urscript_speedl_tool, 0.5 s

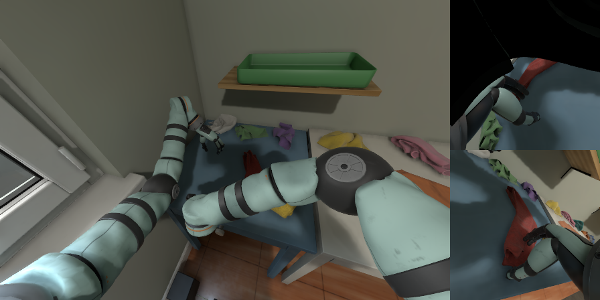R -10 504 248, 2 99 14, 79 -10 61, 65, tips 12 1 105, 18 78 106, 3 78 105. L -84 418 450, 0 100 0, -96 0 29, 40, tips 13 -13 104, 18 -65 105, 4 -66 105. Base. Head 17 29. Camera 1260, -5 68 73, 100 8 0

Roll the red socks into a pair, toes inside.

speedl(in_tool([0.012, 0.003, -0.002, -0.05, 0.04, -0.28]), a=5) # right
rq_move(57) # right
set_thumb([0.000, 0.004, -0.001]) # right
set_index([0.000, -0.002, 0.000]) # right
set_middle([0.000, -0.004, 0.000]) # right
speedl(in_tool([0.000, 0.000, 0.000, 0.00, 0.00, 0.00]), a=5) # left
rq_move(130) # left
set_thumb([0.000, 0.000, 0.000]) # left
set_index([0.000, 0.000, 0.000]) # left
set_middle([0.000, 0.000, 0.000]) # left
set_base([0.000, 0.000, 0.000])
set_head([0.00, 0.00])
